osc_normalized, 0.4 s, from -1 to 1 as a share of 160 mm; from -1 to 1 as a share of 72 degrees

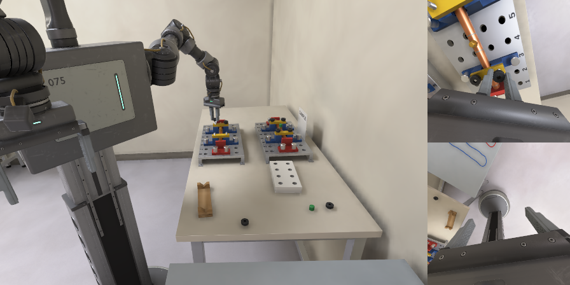R 352 -160 390, 0 0 -100, 0 -100 0, 110. L -146 700 129, 0 0 -100, -98 -18 0, 25. Camera 801 -205 611, -66 61 -43, 70 71 -6

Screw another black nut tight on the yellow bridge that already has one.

[0.000, 0.000, 0.000, 0.000, 0.000, 0.000, -1.00, -0.002, 0.000, -0.025, 0.000, 0.000, 0.000, 1.00]
